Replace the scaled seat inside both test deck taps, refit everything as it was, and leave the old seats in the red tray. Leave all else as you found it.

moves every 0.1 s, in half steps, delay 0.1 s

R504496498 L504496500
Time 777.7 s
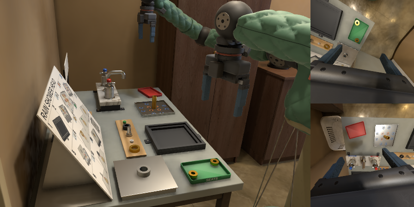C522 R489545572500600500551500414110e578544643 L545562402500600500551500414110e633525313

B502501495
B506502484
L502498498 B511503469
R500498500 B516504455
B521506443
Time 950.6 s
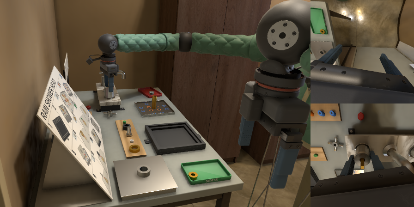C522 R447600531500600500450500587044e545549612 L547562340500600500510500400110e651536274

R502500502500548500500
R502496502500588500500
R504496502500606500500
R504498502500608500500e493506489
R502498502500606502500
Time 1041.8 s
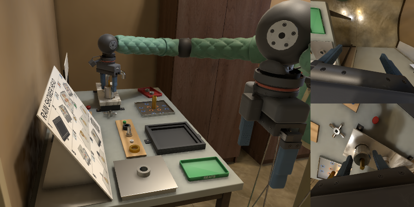C522 R447599531500600500415500553058e546557611 L547562340500600500510500400110e651536274

R502454502
R504446500500492500488
R504442494500470500500
R505452484500450500500e483478481
R508468472500442500500e480480477
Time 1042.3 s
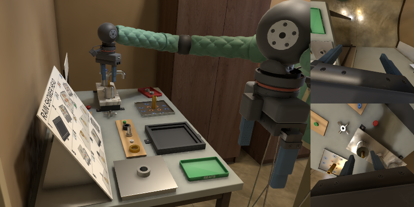C522 R448587530500600500408500539046e544553611 L547562340500600500510500400110e651536274

R509486460500442500500
R511510449500442500500
R512530443500442500500
R512552439500440500500
R512564445498442500500
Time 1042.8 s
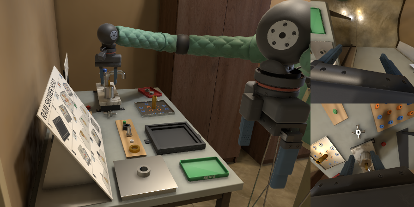C522 R450589517500600501401500483046e540552605 L547562340500600500510500400110e650537274

R511570453498444500500e484530469
R511574463500442500500e486528471
R508570474500440500500e490530475
R505560486500448500500e491528479
R502542496500474500500
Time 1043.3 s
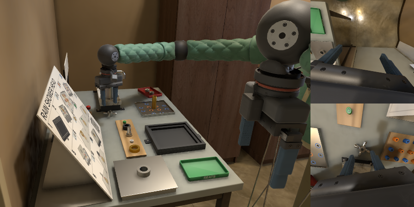C522 R452609506500600500425500434046e538559600 L547562340500600500510500400110e650536274

R502524500498492502500
R502508502
hold
hold
hold
R502504502
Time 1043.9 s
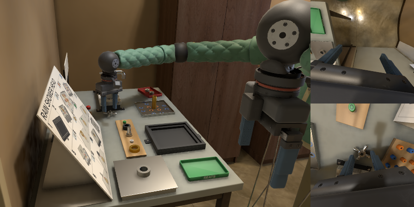C522 R452614505499600500430499429046e538562599 L547562340500600500510500400110e651536274

R502514504500498500500
R502524504
R502528502
R502520502
R502510502
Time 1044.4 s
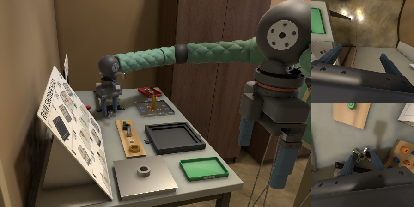C522 R452619505500600500431500428046e539565599 L547562340500600500510500400110e650536274

hold
R502500502
R502498502500500500460
R502498502500500500460
R502498502500500500460
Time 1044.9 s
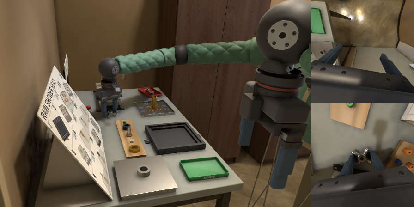C522 R452621506500600500431500428046e539565599 L547562340500600500510500400110e650536274

R502496502500500500490
R502494502500500500490
R502484502500500500490
R502470500
R502446500e491478491
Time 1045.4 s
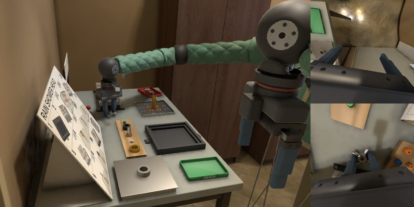C522 R452620506500600500431500428032e539565599 L547562340500600500510500400110e650536274

R502424502e489468491
R501406512500494500500e490462495
R499396522500488500500e494460500
R495396540500486500500e498456506
R492402556500486500500
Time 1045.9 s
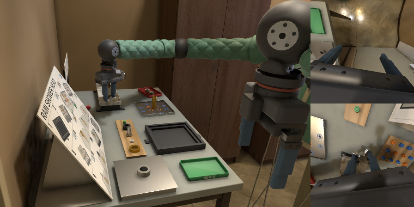C522 R452599508500600500434500425032e538556601 L547562340500600500510500400110e651536274

R489422571500486500500
R489440579500486498500
R491464574500486500500
R492486560500488500500
R495502538500486500500
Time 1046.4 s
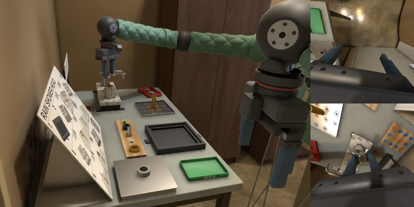C522 R449581526500600500445500417032e543547609 L547562341500600500510500400110e650537274

R498512524500486500500
R499518512e500504498
R502516506
R502508502
hold
